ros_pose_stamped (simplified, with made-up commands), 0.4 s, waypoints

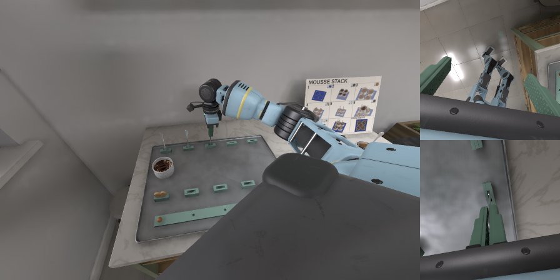R 562 -397 95, 0 0 -100, 86 -51 0, 2. L 303 332 335, -1 0 -100, 49 -87 -1, 110. Base. Head -39 42. Camera 149 -53 536, 57 -47 -67, -64 -77 0
right_pose: {position: {x: 0.5620, y: -0.3967, z: 0.0952}, orientation: {x: 0.868, y: 0.497, z: 0.000, w: 0.001}}
right_gripper: {position: 0.0020}
left_pose: {position: {x: 0.3028, y: 0.3320, z: 0.3349}, orientation: {x: -0.967, y: -0.255, z: 0.004, w: 0.002}}
left_gripper: {position: 0.1100}
base: {forward: 0.0000, left: 0.0000, turn_left: 0.000}
head: {pan: -0.689, tilt: 0.733}

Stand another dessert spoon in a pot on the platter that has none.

right_pose: {position: {x: 0.5579, y: -0.4076, z: 0.1534}, orientation: {x: 0.874, y: 0.486, z: -0.001, w: 0.000}}
right_gripper: {position: 0.0000}
left_pose: {position: {x: 0.3031, y: 0.3320, z: 0.3347}, orientation: {x: -0.967, y: -0.255, z: 0.005, w: 0.002}}
